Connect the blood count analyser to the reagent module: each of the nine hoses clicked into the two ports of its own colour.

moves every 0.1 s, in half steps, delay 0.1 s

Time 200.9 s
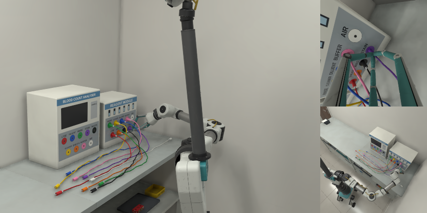C514 R467672797430557543548582469003t500492698i507502698m492502699e585641706

R510480493t500482502i515511502m486510501
R520466487500504500500m488507501
R525454481500514500500t500496500i505503500m495503500
R529446478499526498500
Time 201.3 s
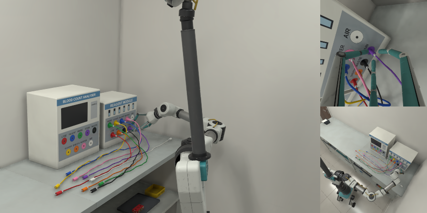C514 R469668796431557544547582468037t500475700i522512700m478513700e587640705

R533438478499538498500
R538434477497546499500e516468492
R543434478497550499500
R547438480499552498500
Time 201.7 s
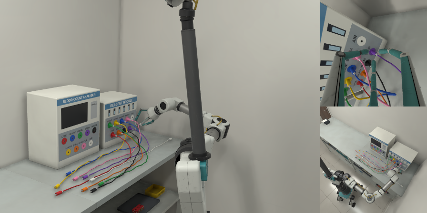C514 R474661794441558556541581458038t500475700i522513699m478513700e590636704

R554446483499552498500
R559458484500554500500
R566474487500554500500
R570492489500554500500
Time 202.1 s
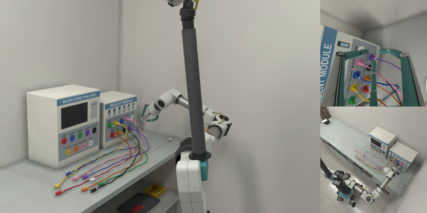C514 R484653792460559570528581448038t500475700i522513699m478513699e591631702

R568508490499552498500
R565522493497552499500e491498504
R562532495497552499500
R557540495497552499500
